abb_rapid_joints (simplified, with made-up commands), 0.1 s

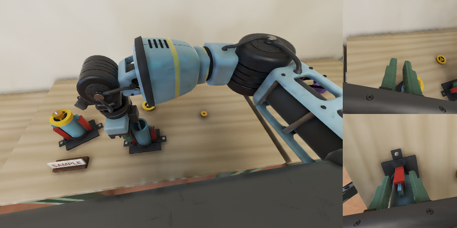R joints 118 -1 -91 94 -88 89 6, 398 92 77, 0 0 -100, 100 -2 0, 34. L joints 114 95 -70 128 -88 48 11, 477 369 257, 75 -36 -55, -43 -90 0, 13. Torso joints 410. Base. Head -8 54. Camera 184 -11 446, 58 -9 -81, -15 -99 0
T_ROB_R: MoveAbsJ [117.7,-1.1,-90.9,93.7,-88.4,89.1,6.0], v10, fine, tool0;
T_ROB_R: g_MoveTo 34.0;
T_ROB_L: MoveAbsJ [114.2,95.4,-69.8,128.2,-88.1,48.4,11.4], v10, fine, tool0;
T_ROB_L: g_MoveTo 12.9;
Set_torso [409.9];
Set_base [0.0,0.0,0.0];
Set_head [-8.4,53.8];

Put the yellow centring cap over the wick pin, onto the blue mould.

T_ROB_R: MoveAbsJ [118.1,-1.0,-90.4,93.4,-88.0,89.4,6.0], v20, fine, tool0;
Set_base [0.0,-0.2,0.0];
Set_head [-8.3,53.8];
